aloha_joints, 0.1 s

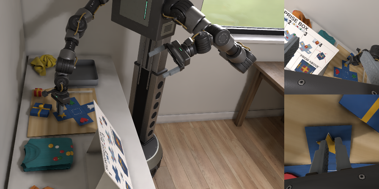R joints 66 -11 -127 30 -51 10 -33, 590 -59 40, 7 -1 -100, -6 -100 1, 13. L joints -24 66 54 139 -60 -3 -62, 437 415 503, 81 -40 -42, -29 -91 31, 110. Torso joints 911. Base. Camera 1304 975 1040, -68 -48 -56, -65 75 14
[-0.414, 1.157, 0.947, 2.433, -1.052, -0.049, -1.089, 1.00, 1.160, -0.196, -2.222, 0.526, -0.887, 0.167, -0.570, 0.12, 0.911, 0.000, 0.000, 0.000]

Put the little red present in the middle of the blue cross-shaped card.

[-0.415, 1.153, 0.946, 2.431, -1.052, -0.049, -1.095, 1.00, 1.211, -0.045, -2.064, 0.821, -0.918, -0.088, -0.489, 0.49, 0.912, 0.000, 0.000, 0.000]
